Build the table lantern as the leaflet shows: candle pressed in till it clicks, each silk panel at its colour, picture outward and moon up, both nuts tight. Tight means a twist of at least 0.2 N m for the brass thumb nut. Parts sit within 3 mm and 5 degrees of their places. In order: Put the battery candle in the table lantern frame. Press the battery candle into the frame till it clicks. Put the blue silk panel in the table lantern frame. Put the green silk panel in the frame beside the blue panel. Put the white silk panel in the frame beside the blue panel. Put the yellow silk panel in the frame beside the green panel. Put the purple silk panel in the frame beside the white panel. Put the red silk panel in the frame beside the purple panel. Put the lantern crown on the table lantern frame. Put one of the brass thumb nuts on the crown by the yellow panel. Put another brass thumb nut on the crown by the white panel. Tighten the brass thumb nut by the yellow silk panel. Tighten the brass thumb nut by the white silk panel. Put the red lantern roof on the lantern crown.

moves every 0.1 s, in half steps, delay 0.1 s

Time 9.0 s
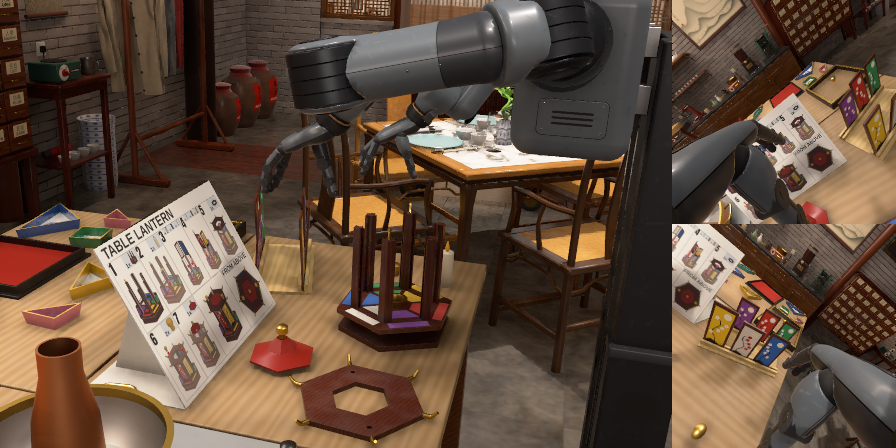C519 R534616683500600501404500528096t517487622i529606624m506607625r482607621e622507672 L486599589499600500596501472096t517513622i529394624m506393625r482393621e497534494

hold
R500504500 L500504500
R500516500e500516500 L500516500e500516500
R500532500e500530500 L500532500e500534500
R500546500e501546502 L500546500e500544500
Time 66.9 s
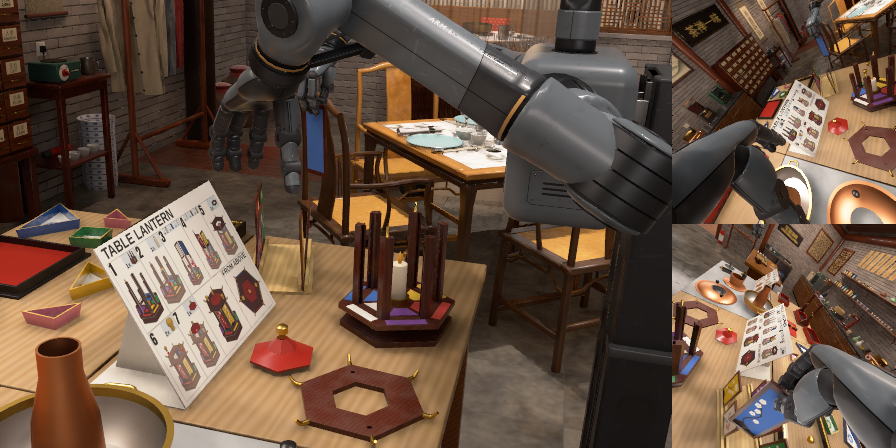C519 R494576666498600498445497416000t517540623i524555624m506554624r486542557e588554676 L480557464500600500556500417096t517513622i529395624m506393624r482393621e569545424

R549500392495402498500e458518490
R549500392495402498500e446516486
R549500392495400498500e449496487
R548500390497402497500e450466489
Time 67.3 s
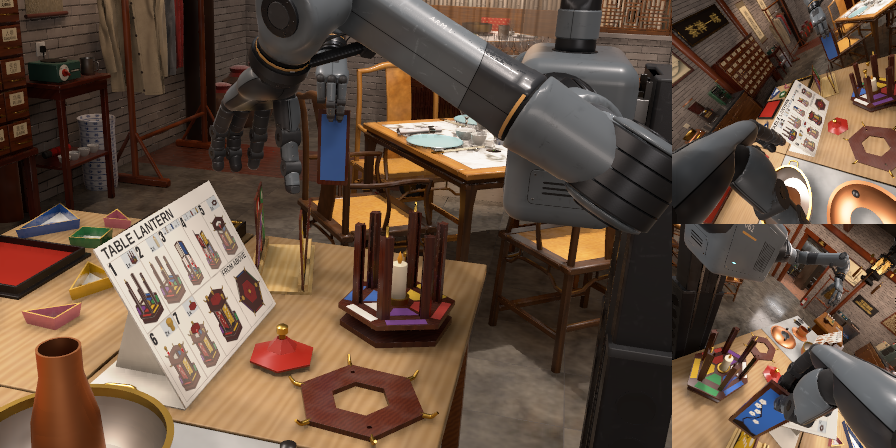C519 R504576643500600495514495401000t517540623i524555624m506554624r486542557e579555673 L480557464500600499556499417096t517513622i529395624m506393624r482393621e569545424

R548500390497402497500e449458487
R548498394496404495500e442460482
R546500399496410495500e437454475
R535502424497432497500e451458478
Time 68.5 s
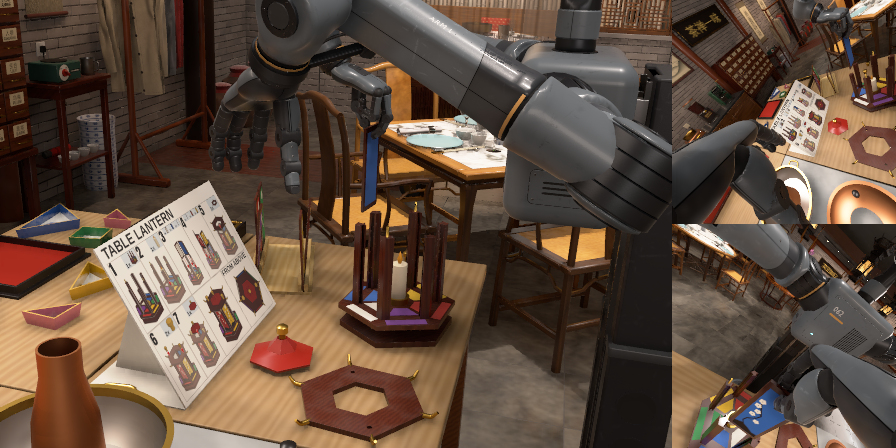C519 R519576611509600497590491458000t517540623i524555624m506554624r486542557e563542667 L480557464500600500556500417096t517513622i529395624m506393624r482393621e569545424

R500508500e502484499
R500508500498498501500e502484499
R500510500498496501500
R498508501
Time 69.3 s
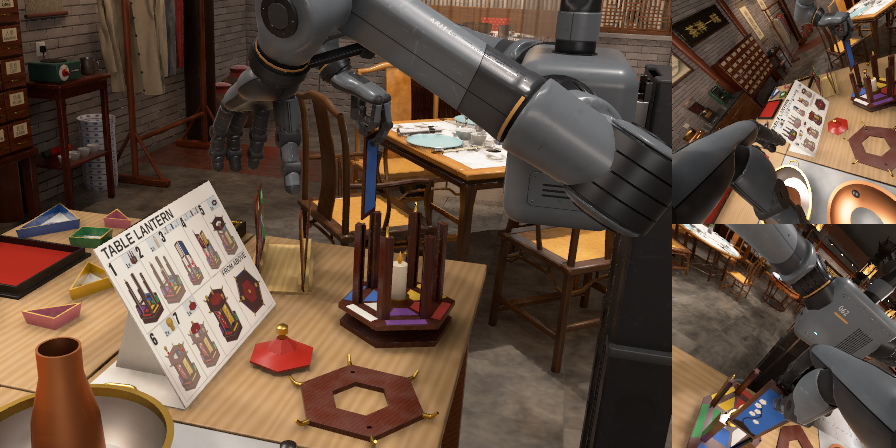C519 R519580611509600496592491461000t517540623i524555624m506554624r486542557e562541667 L480557464500600500556500417096t517513622i529395624m506393624r482393621e569545424

R500510500
R500510500
R502510499
R502510499
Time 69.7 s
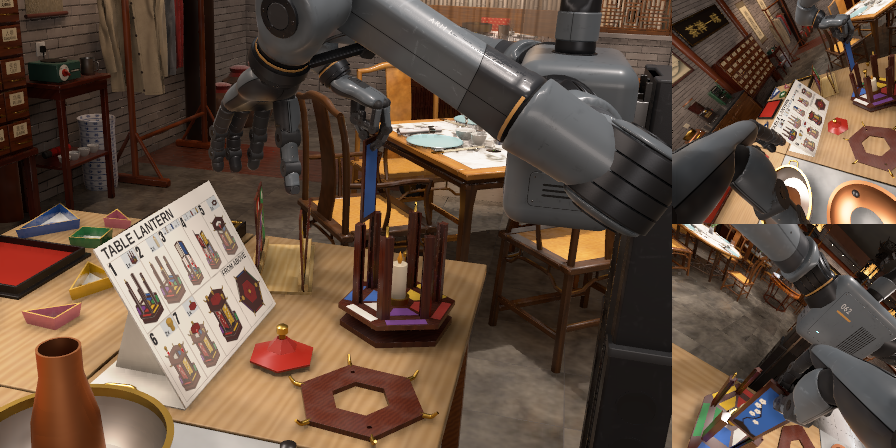C519 R519582611509600496592491462000t517540623i524555624m506554624r486542557e562542667 L480557464500600500556500417096t517513622i529395624m506393624r482393621e569545424

R500508500
hold
R500502500
hold
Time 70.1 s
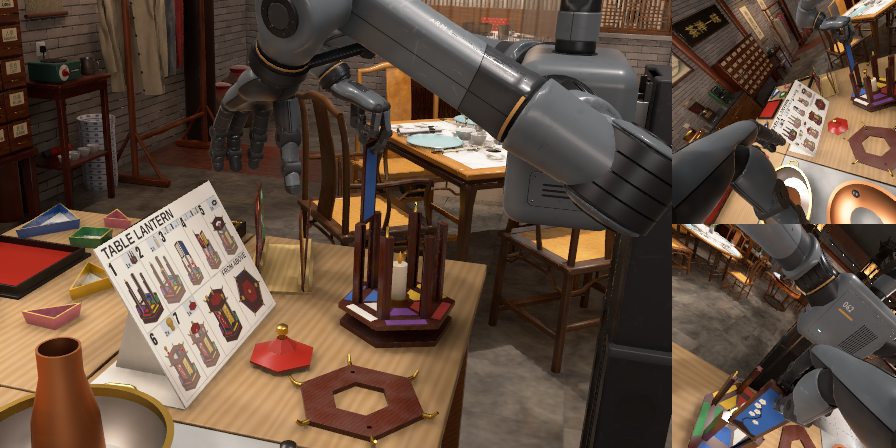C519 R519584611509600496592491462000t517540623i524555624m506554624r486542557e562543667 L480557464500600500556500417096t517513622i529395624m506393624r482393621e569545424

hold
hold
R500520500
R500544500
R500566500
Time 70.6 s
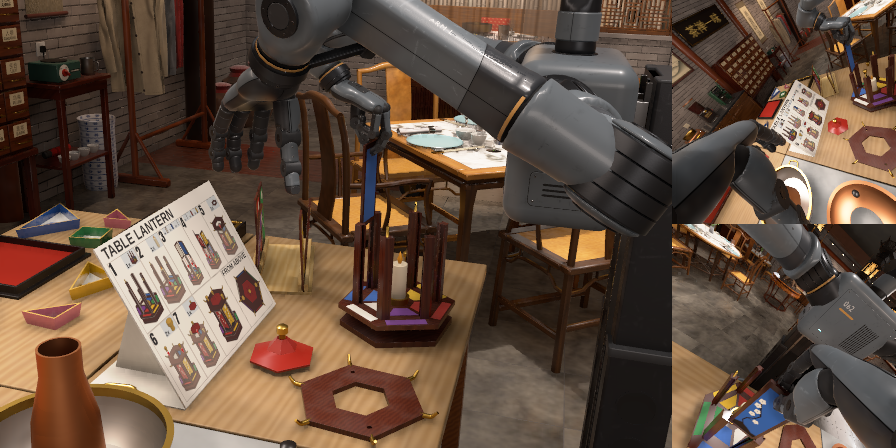C519 R519587611509600496592491462000t517540623i524555624m506554624r486542557e562545667 L480557464500600500556500417096t517513622i529395624m506393624r482393621e569545424

R500578500
R502584499e503530501
R502584499
R502582499
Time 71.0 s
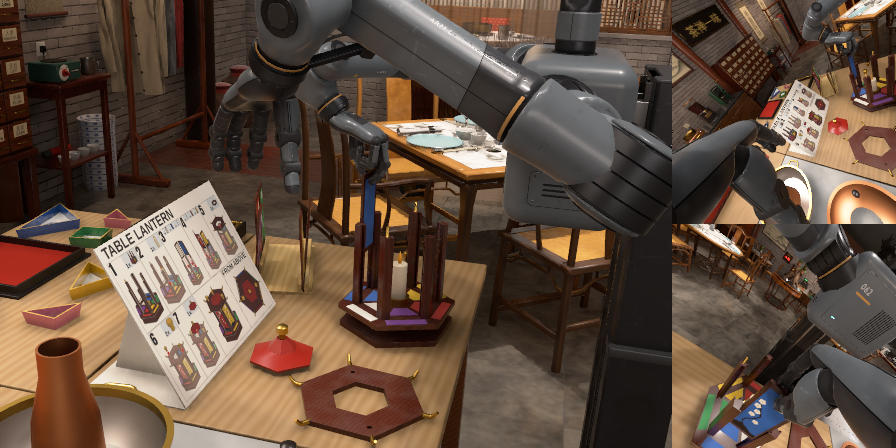C519 R519603611509600496592490462000t517540623i524555624m506554624r486542557e562552667 L480557464500600500556500417096t517513622i529395624m506393624r482393621e569545424

R502582499
R502570499
R503556501
R502536499
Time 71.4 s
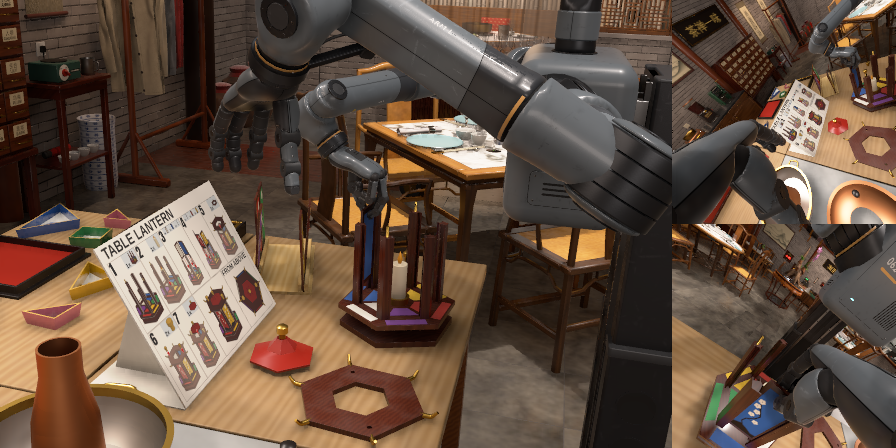C519 R519620611509600496592490462000t517539623i524555624m506554624r486542557e562559665 L480557464500600500556500417096t517513622i529395624m506393624r482393621e569545424

R502520499
hold
R502502499
hold
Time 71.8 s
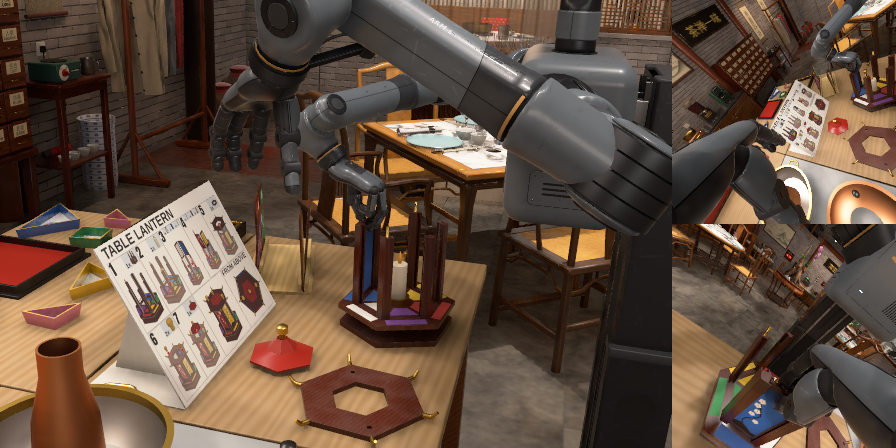C519 R519623611509600496592491462000t517539623i524555624m506554624r486542557e562560665 L480557464500600500556500417096t517513622i529395624m506393624r482393621e569545424

hold
Rt503518493i499490496m500491495
R502500499t500499500i500499500m500499500
Ri500501500m500501500
R500494500t500499500i500502500m500502500
R500474500501500502500t500500499i500502500m500502500e502478506
R500446500502500506500t500499500i500503500m500503500
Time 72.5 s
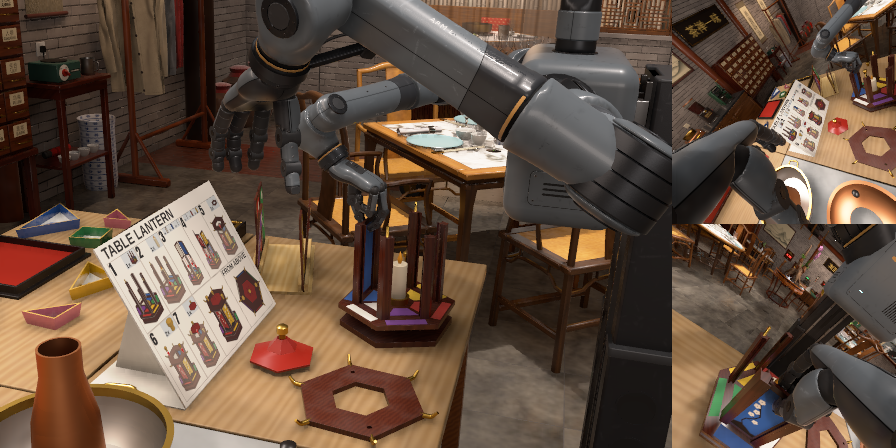C519 R519622611509600496592491461003t517536623i524556624m506556624r486542557e562559665 L480557464500600500556500417096t517513622i529395624m506393624r482393621e569545424

R502406499501500508500t500492500i501508500m500508500r500499504
R503380501502500510500t500488500i501511500m500512500r500499505
R503394501504500509500t500491500r500499505
R502428499502500506500r500499505
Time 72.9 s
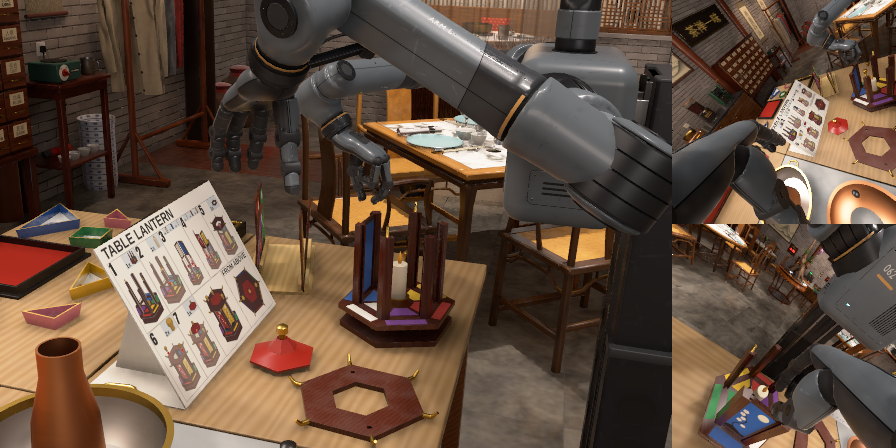C519 R519602611501600498592498461022t517528623i525566624m506566624r487541561e565549668 L480557464500600500556500417096t517513622i529395624m506393624r482393621e569545424

R500464500i500502500r500499505
hold
hold
hold
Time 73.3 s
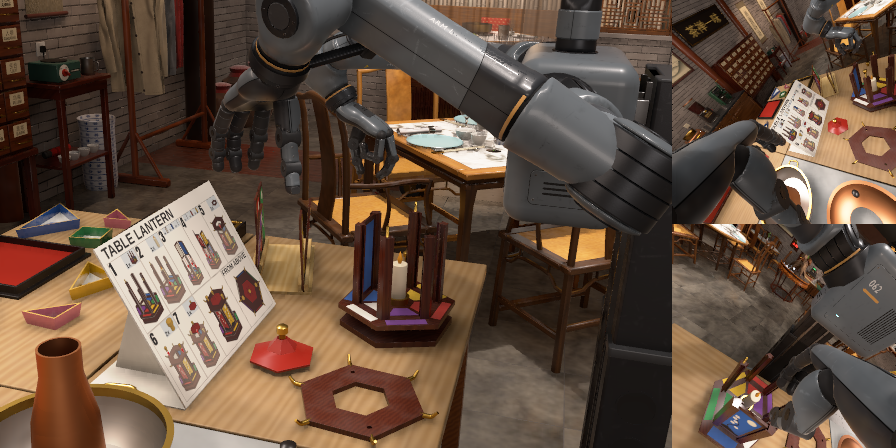C519 R519595611500600499592500461027t517525623i526569624m506569624r487540566e565547668 L480557464500600500556500417096t517513622i529395624m506393624r482393621e569545424

hold
B494500495
B484500486
B472501474
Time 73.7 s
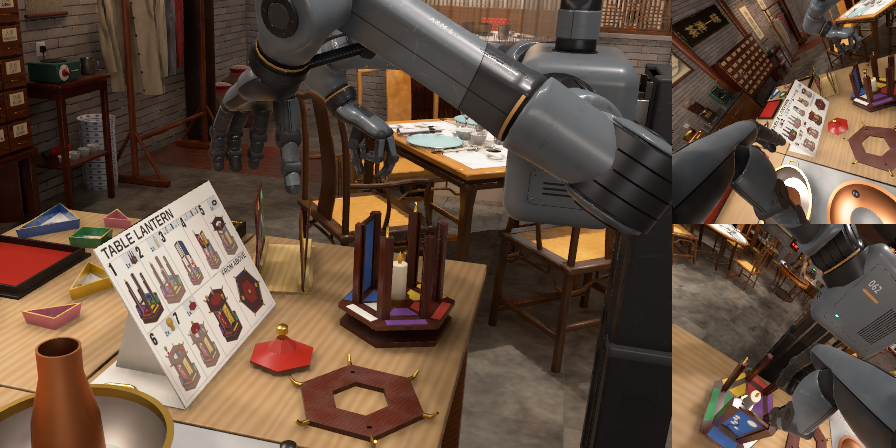C519 R520596611501600499592499461027t517525623i526569624m506569624r487540566e569547668 L480558465500600499555499416096t517513622i529395624m506393624r482393621e571545423

R511496500501500502500 L511494500 B462501464
L513494501 B452502457
R509496500 L509496500 B444502452
B439503446
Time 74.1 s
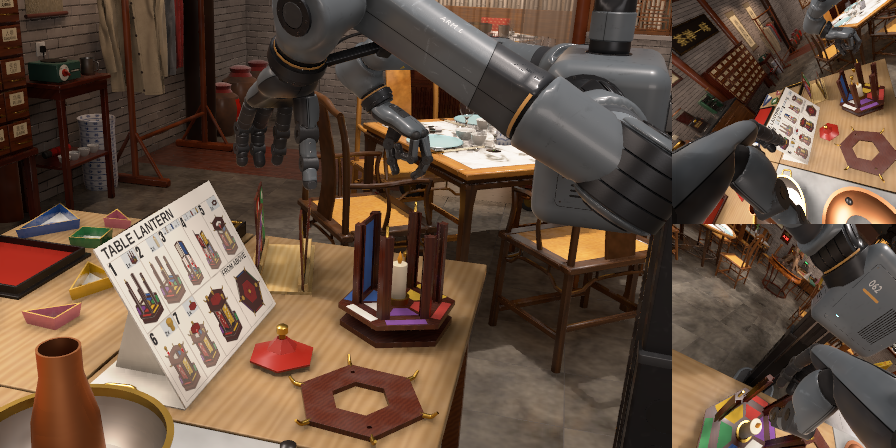C519 R546595614500600499587499451027t517525623i526569624m506569624r487540566e603547665 L489557474500600499545499411096t517513622i529395624m506393624r482393621e574545422

L501500497 B436503443
B434504441
R502500499 B434504443
B437503446
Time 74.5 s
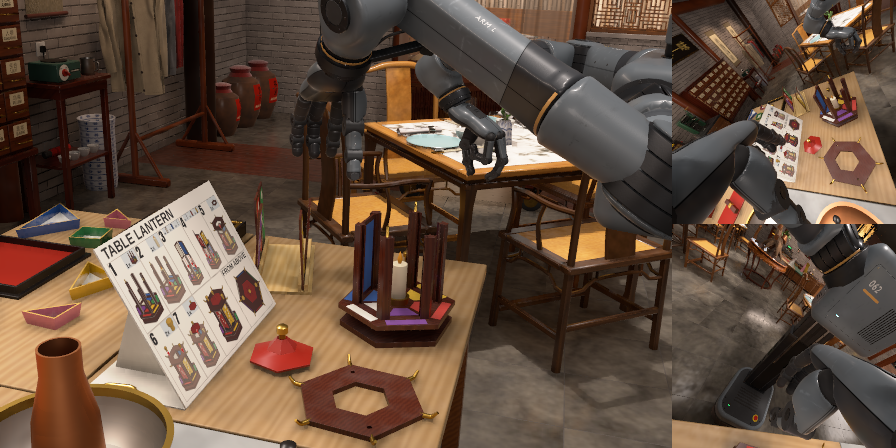C519 R585595614500600499577500437027t517525623i526569624m506569624r487540566e651547653 L505557485500600499529499404096t517513622i529395624m506393624r482393621e579545419

B442503452
B449502457
B457502463
R492502501 B467501472
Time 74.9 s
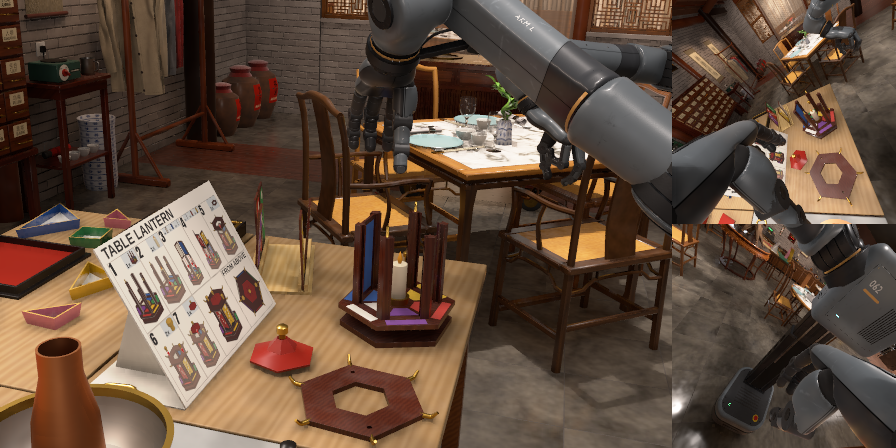C519 R618595607499600499567500426027t517525623i526569624m506569624r487540566e686547638 L520557491500600500515500401096t517513622i529395624m506393624r482393621e584545416

L494502502 B478501482
R493502503 L494502502 B490501493
B502500495
L493504503 B515500488
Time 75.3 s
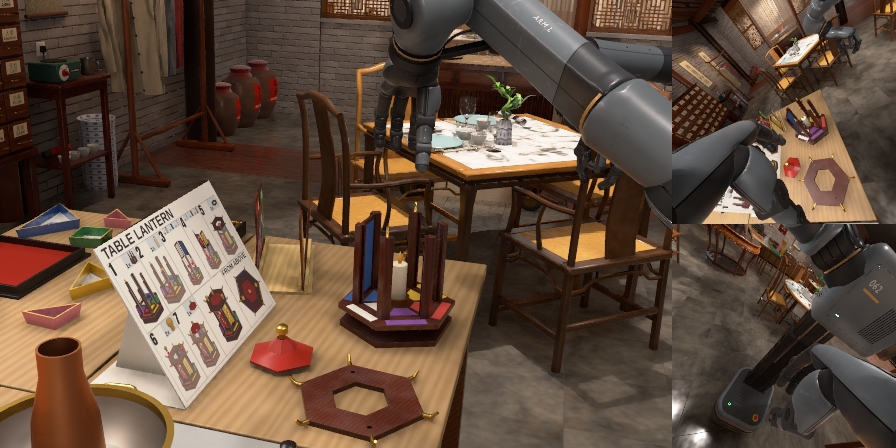C519 R628595603499600499564500423027t517525623i526569624m506569624r487540566e694547634 L526557492499600500511500401096t517513622i529395624m506393624r482393621e584545415

B526500474
R497504508 L494502511 B536499461
B546498450
B554497444
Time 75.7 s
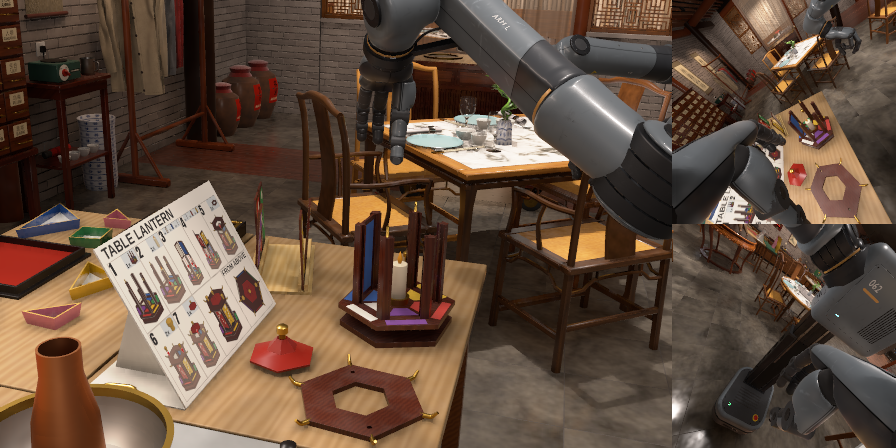C519 R627595615500600500558500418027t517525623i526569624m506569624r487540566e697547642 L515557512500600500503500400096t517513622i529395624m506393624r482393621e566545435

R501502508 L500500509 B561497440
B565496436
B567496434
B566496434
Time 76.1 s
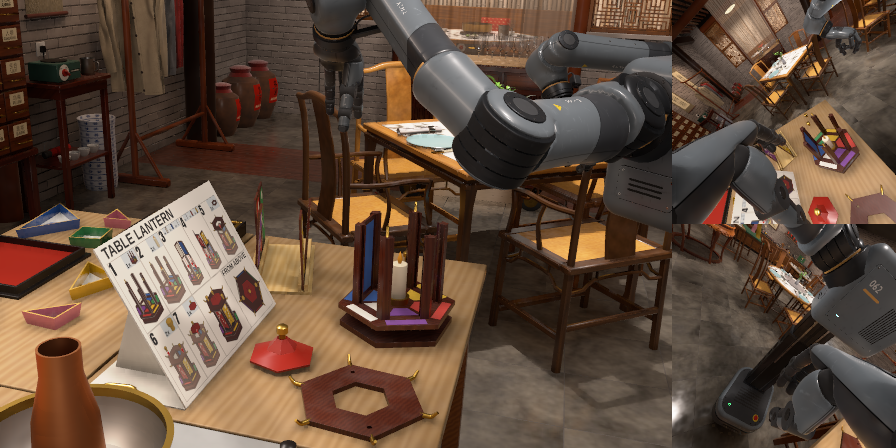C519 R630595642499600500542500409027t517525623i526569624m506569624r487540566e704547655 L501557561500600500485500401096t517513622i529395624m506393624r482393621e536545477

B564496438
B560496441
B554497448
B546498457
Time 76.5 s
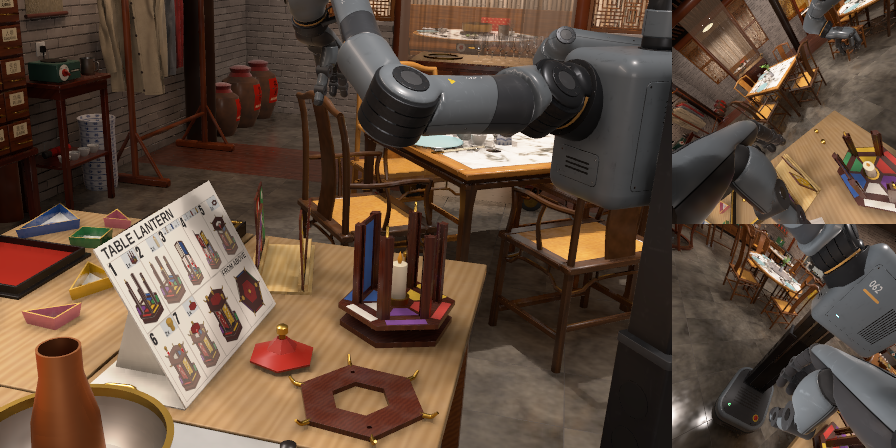C519 R638596669499600499524499403027t517525623i526569624m506569624r487540566e713547667 L497558613500600499467499406096t517513622i529395624m506393624r482393621e516545521

L501498493 B535498467
R499498492 B525499477
B513499489
R500496491 L501496487 B505499501
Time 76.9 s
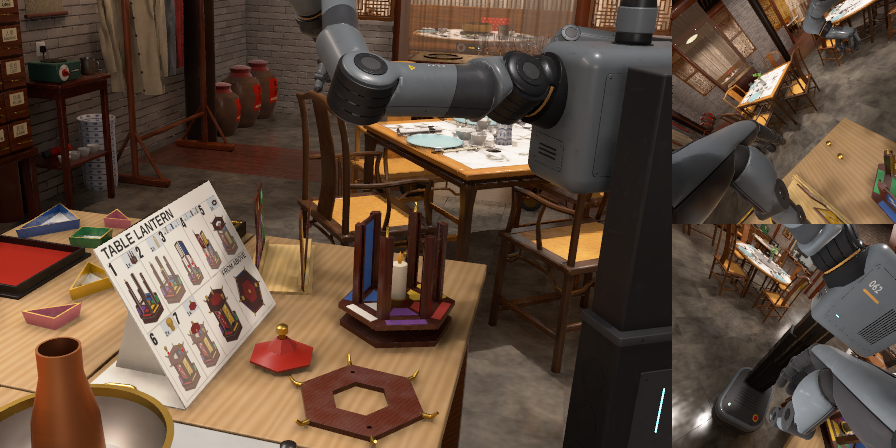C519 R644596682499600499515499401027t517525623i526569624m506569624r487540566e717547672 L498558639500600499458499409096t517513622i529395624m506393624r482393621e510545541

B501499509
B503499518
B505499527
R496502506 L498502505 B508499537
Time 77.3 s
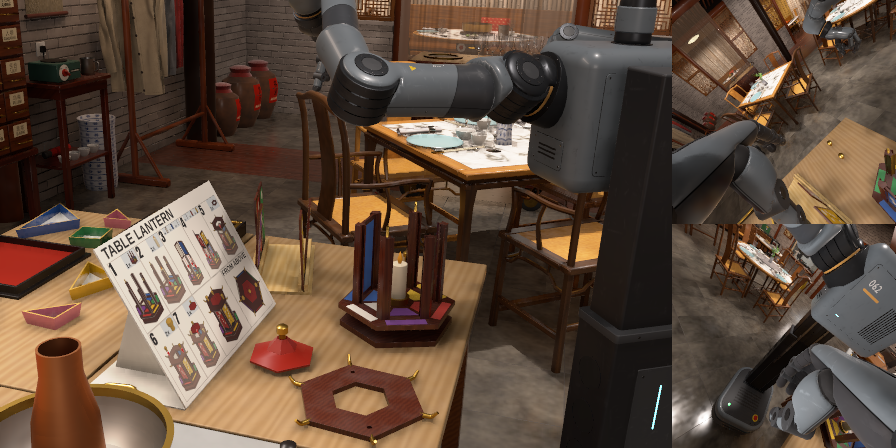C519 R640595681499600500519500402027t517525623i526569624m506569624r487540566e712547677 L496557634500600500461500408096t517513622i529395624m506393624r482393621e511545537

B509500546
L497502499 B511500554
B512500561
L499500494 B513500568
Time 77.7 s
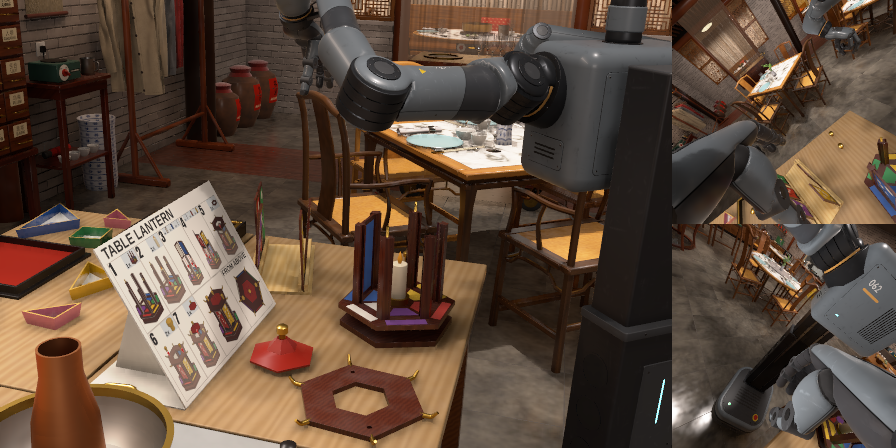C519 R623595687499600499532500405027t517525623i526569624m506569624r487540566e694547692 L487557619500600499474499403096t517513622i529395624m506393624r482393621e517545523

B515500574
R498500501500498500500 B516501579
L498500501 B517501583
R497500499 B517501586
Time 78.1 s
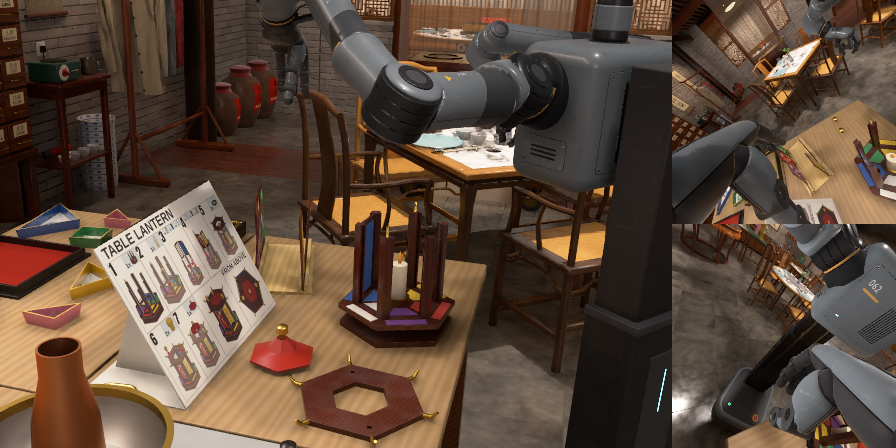C519 R597595688499600499552500414027t517525623i526569624m506569624r487540566e664547709 L479557593500600499495499400096t517513622i529395624m506393624r482393621e528545505

B517501587
B517501588
B518501587
B517501584
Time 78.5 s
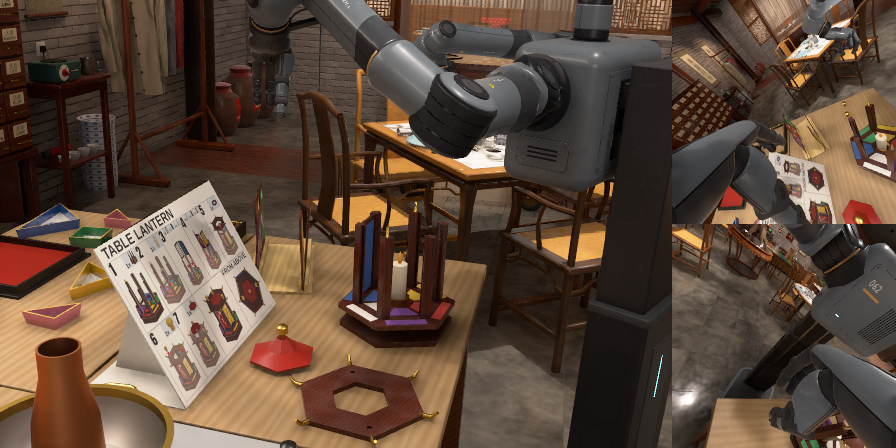C519 R568595682500600499571500430027t517525623i526569624m506569624r487540566e627547719 L476557561500600500520500402096t517513622i529395624m506393624r482393621e546545488

B516501581
B515501576
B515501571
B513501564
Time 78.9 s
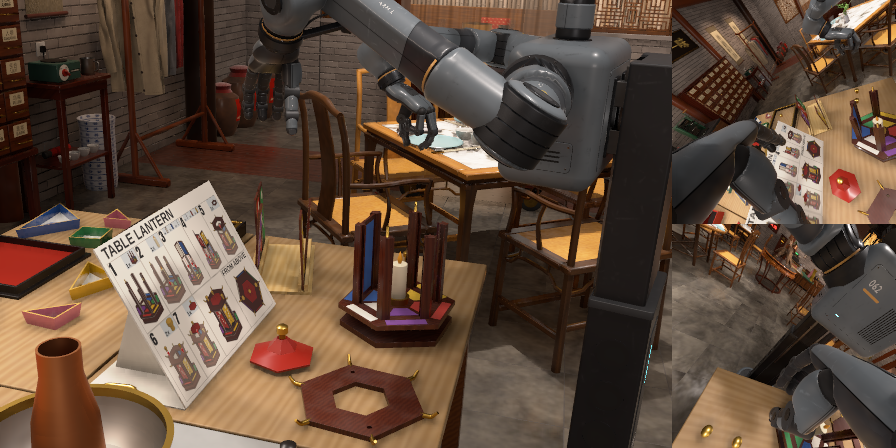C519 R542595671500600499585500448027t517525623i526569624m506569624r487540566e593547720 L480557533500600500541500409096t517513622i529395624m506393624r482393621e564545478

R503500501 L501500502 B511501557
B510501548
B509500539
L501498502 B507500530
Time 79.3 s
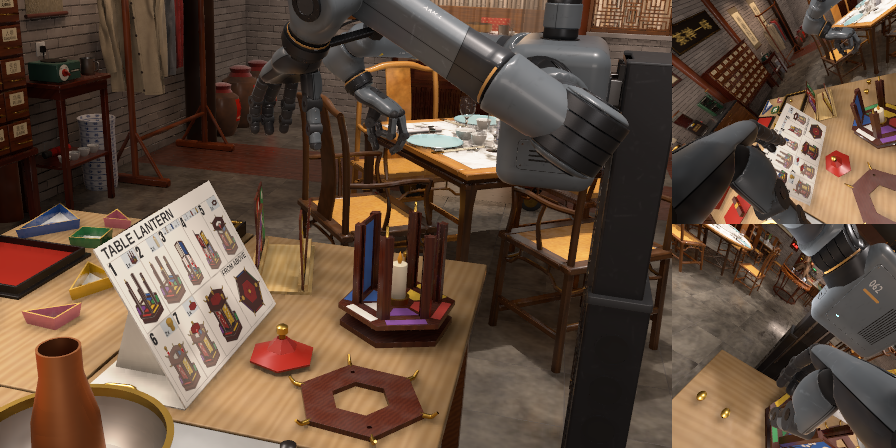C519 R527595660500600499592500462027t517525623i526569624m506569624r487540566e570547717 L487558514500600500555500417096t517513622i529395624m506393624r482393621e578545473

R501500502 L499498503 B504500520
B502500510
R503498503500502500500 L502500504
hold
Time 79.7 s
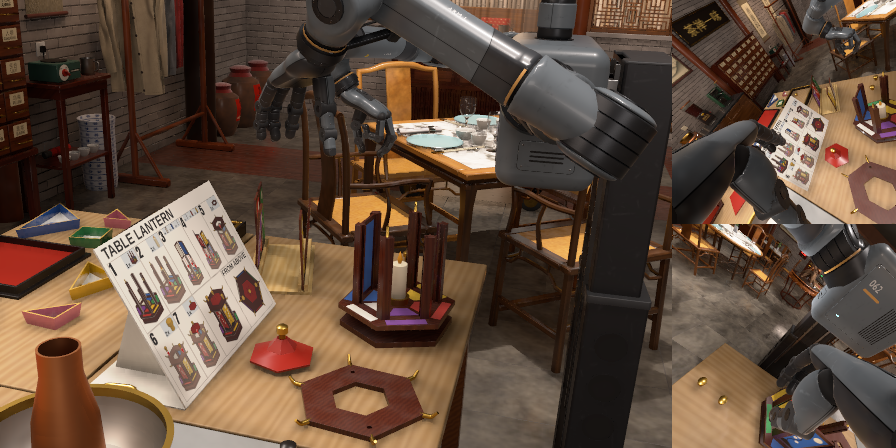C519 R522595656500600499594500467027t517525623i526569624m506569624r487540566e565547716 L490557507500600500560500420096t517513622i529395624m506393624r482393621e581545472

hold
hold
L499500498
hold
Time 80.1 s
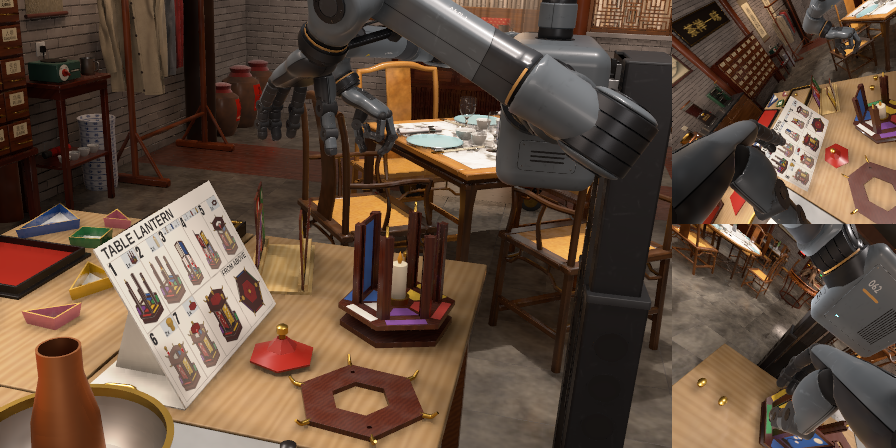C519 R522595656500600499594500466027t517525623i526569624m506569624r487540566e565547716 L490557508500600499559500420096t517513622i529395624m506393624r482393621e581545472

hold
hold
R488500507500514500500
R472500516500530500500
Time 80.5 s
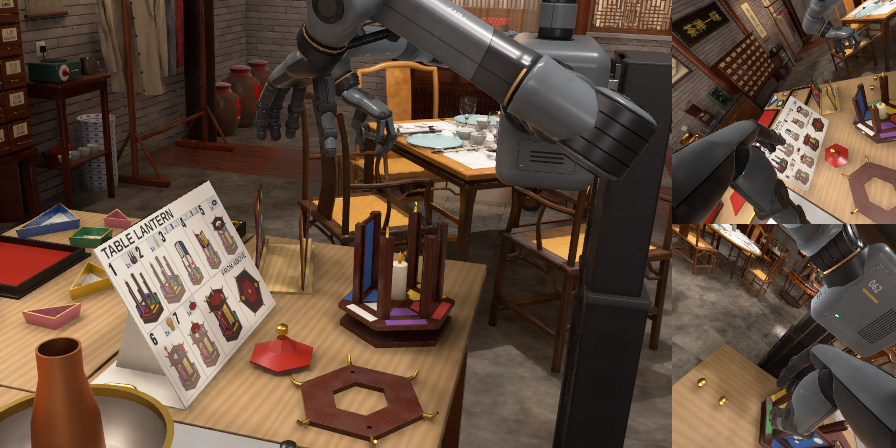C519 R522595656500600499594500465027t517525623i526569624m506569624r487540566e565547716 L490557508500600500559500419096t517513622i529395624m506393624r482393621e581545472

R452500530500554500500
R434500539500576500500
R424502546500588500500
R423502549501590502500e522490515
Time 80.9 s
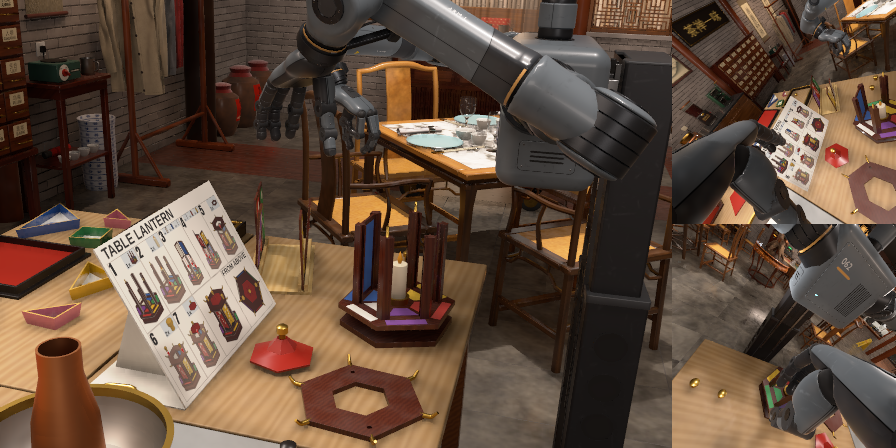C519 R510595663500600499569499427027t517525623i526569624m506569624r487540566e569547718 L490557508500600500559500419096t517513622i529395624m506393624r482393621e581545472

R423500549501590502500e523488512
R420498548501592502500e522492510
R420502546501592502500e517490508
R420508546501592502500
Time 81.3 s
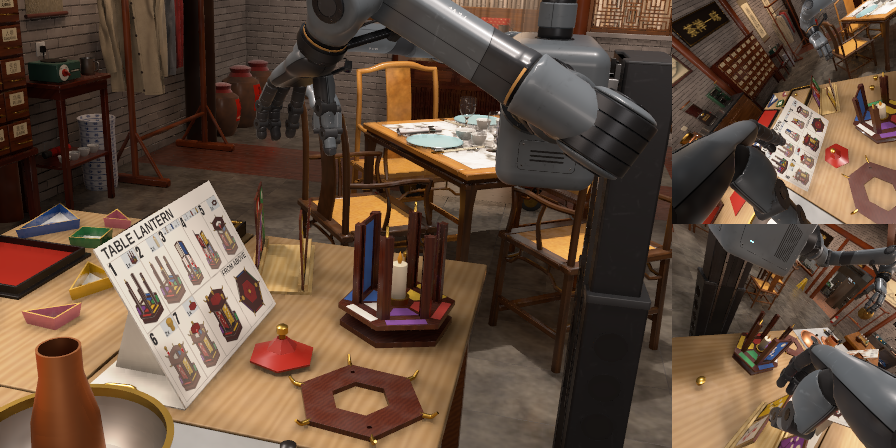C519 R493595673500600500508500400027t517525623i526569624m506569624r487540566e573545720 L490557508500600500559500419096t517513622i529395624m506393624r482393621e581545472

R420524548501592502500
R420540548501592502500
R420554548501592502500
R421560545501592502500e489504496
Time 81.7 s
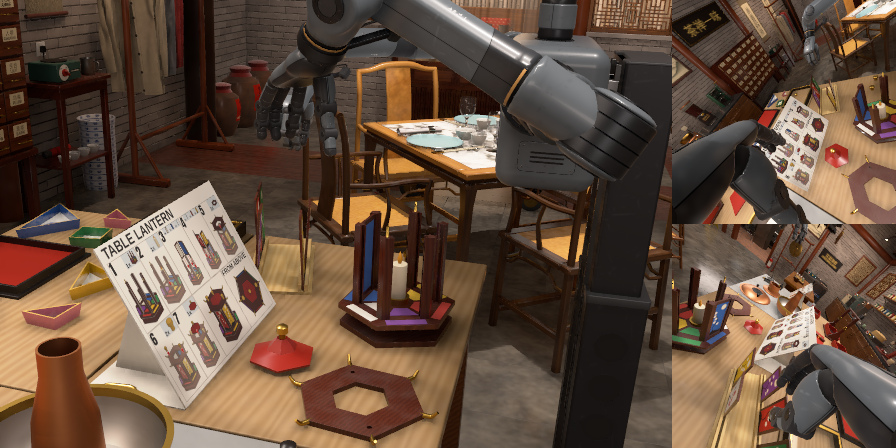C519 R476601684501600500443501418027t517525623i526569624m506569624r487540566e573546720 L490557508500600500559500419096t517513622i529395624m506393624r482393621e581545472

R421564545502592504500e479508492 Le500496500
R421562543502590504500
R429562537502580504500
R441558530502566504500
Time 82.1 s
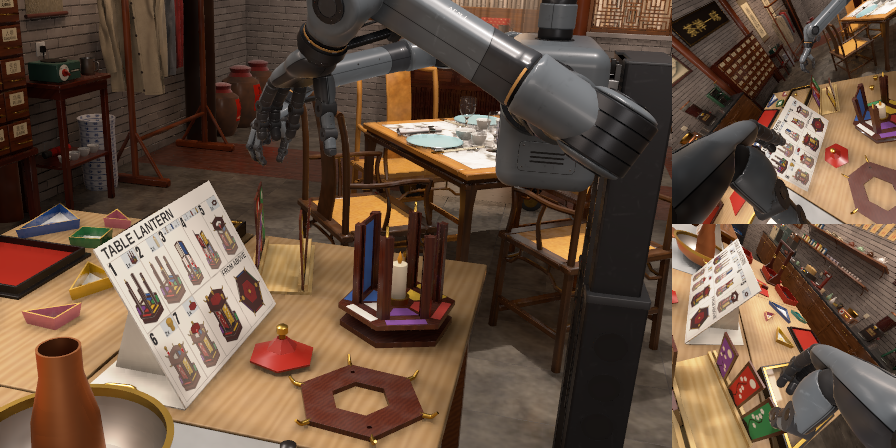C519 R459615694501600499404501470027t517525623i526569624m506569624r487540566e567550717 L490557508500600500559500419096t517513622i529395624m506393624r482393621e581545472

R462546519502542504500
R483530507503520501500
R496514502
R500504500501502502500
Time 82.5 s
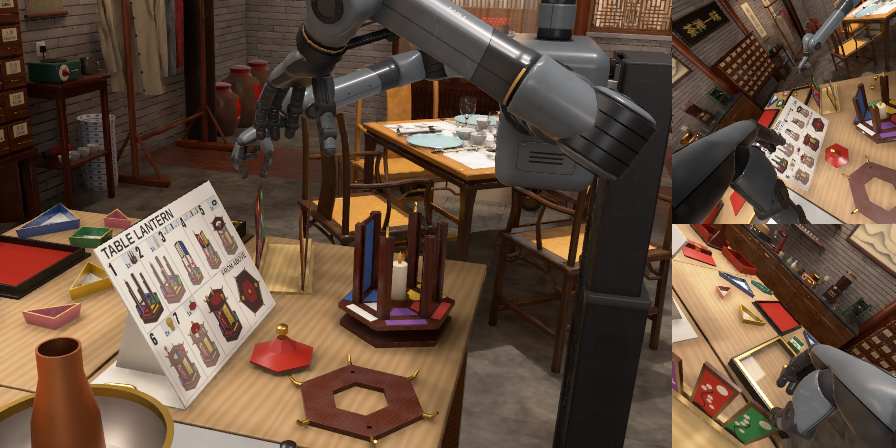C519 R452623697501600500400501497027t517525623i526569624m506569624r487540566e563555714 L490557508500600499559500419096t517513622i529395624m506393624r482393621e581545472

hold
hold
R510512498500504500500
R516522497500508500500
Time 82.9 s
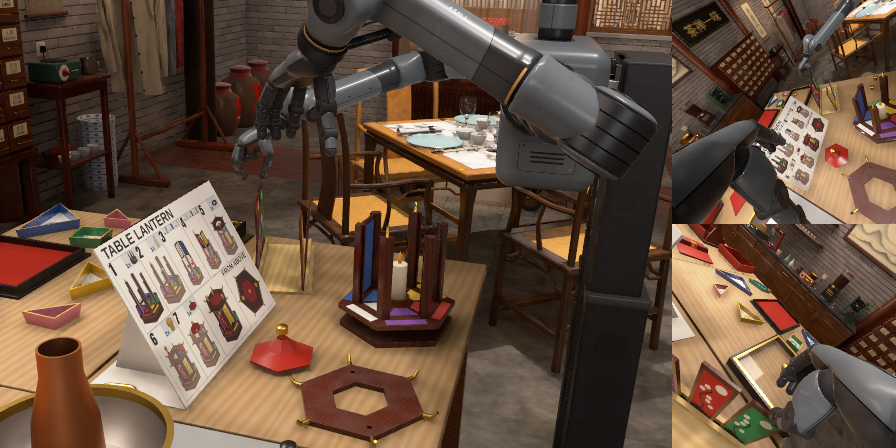C519 R452623697500600500400500498027t517525623i526569624m506569624r487540566e564555714 L490557508500600500559500419096t517513622i529395624m506393624r482393621e581545472

R517530499
R511530500500504500500
R506528499
R502520499
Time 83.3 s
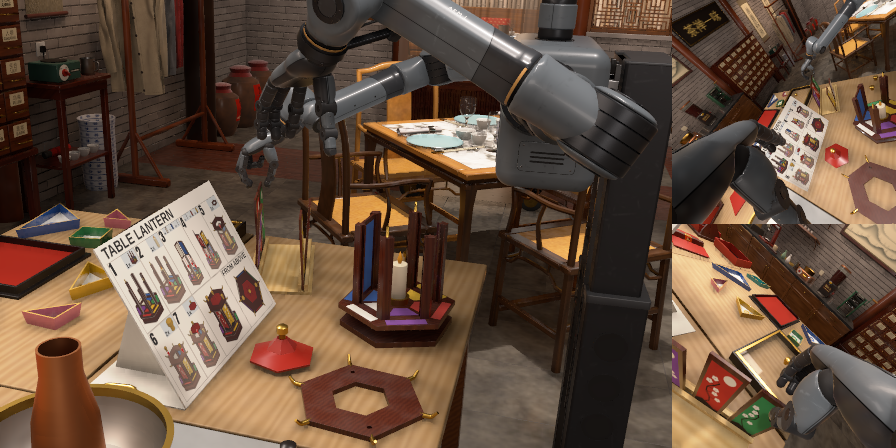C519 R456630697500600500400500502027t517525623i526569624m506569624r487540566e565558715 L490557508500600500559500419096t517513622i529395624m506393624r482393621e581545472

hold
hold
hold
hold
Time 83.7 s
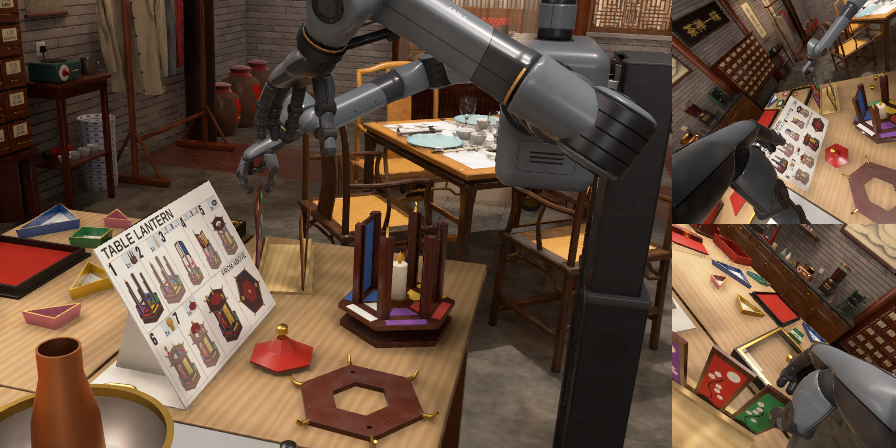C519 R456632697500600500400500502027t517525623i526569624m506569624r487540566e565559715 L490557508500600500559500419096t517513622i529395624m506393624r482393621e581545472

R500500500t500502500i500498500m500497500
Rt500504500i500496500m500495500
Ri500496500m500495500
Rt500503500i500496500m500495500
